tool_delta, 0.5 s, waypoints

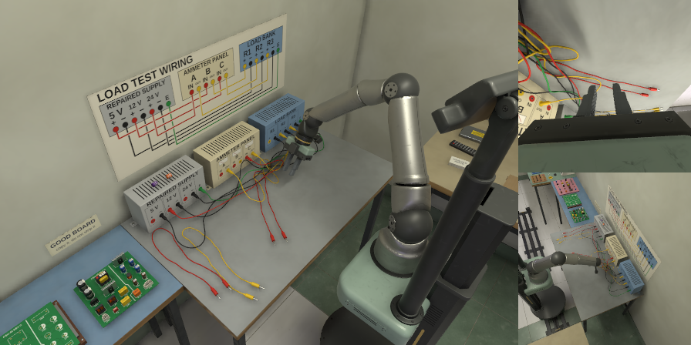R 108 959 1066, -38 87 -32, 65 1 -76, 26. Base. Camera 1868, -1 67 74, 100 1 0

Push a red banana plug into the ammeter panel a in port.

R412593573457500427500 B500500500
